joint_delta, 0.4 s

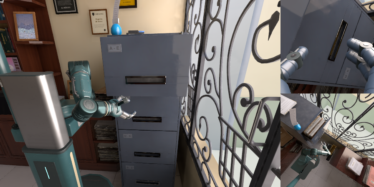R joints 73 79 34 91 60 100 8, -47 -432 1093, 78 -55 -31, -56 -39 -73, 51, tips 0 -33 122, 10 32 123, -10 32 123. Torso joints 672. Camera -601 -536 1357, 94 9 -33, 9 -100 -2

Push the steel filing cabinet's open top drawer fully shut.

R500500507502499495492501t500500500i500500500m500500500 T544
